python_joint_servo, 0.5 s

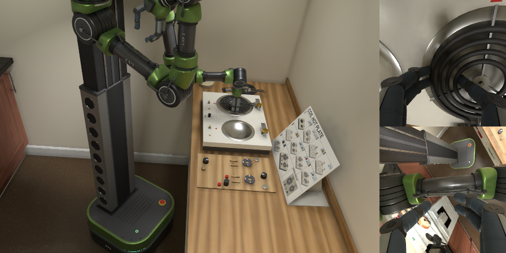R joints -1 61 119 -1 112 1, 303 -213 1598, -47 -1 -88, 88 0 -47, 40, tips 0 -29 145, 12 28 146, -12 28 146. L joints 31 3 91 -32 -88 -96, 417 465 948, 9 -11 -99, -41 90 -14, 42, tips 0 32 145, 12 -28 146, -12 -26 146. Torso joints 825. Base. Camera 971 -1063 2049, -38 69 -62, 85 52 6
right.servo_j([-0.022, 1.071, 2.071, -0.014, 1.959, 0.011])
right.gripper.move(0.040)
right.move_thumb(0.000, -0.029, 0.145)
right.move_index(0.012, 0.028, 0.146)
right.move_middle(-0.012, 0.028, 0.146)
left.servo_j([0.537, 0.048, 1.591, -0.552, -1.543, -1.678])
left.gripper.move(0.042)
left.move_thumb(0.000, 0.032, 0.145)
left.move_index(0.012, -0.028, 0.146)
left.move_middle(-0.012, -0.026, 0.146)
torso.move(0.825)
base.move(0.000, 0.000, 0.000)

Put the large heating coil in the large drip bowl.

left.servo_j([0.537, 0.049, 1.588, -0.552, -1.543, -1.678])
left.gripper.move(0.052)
left.move_thumb(0.000, 0.037, 0.145)
left.move_index(0.012, -0.033, 0.147)
left.move_middle(-0.012, -0.030, 0.147)
base.move(0.000, 0.000, 0.001)
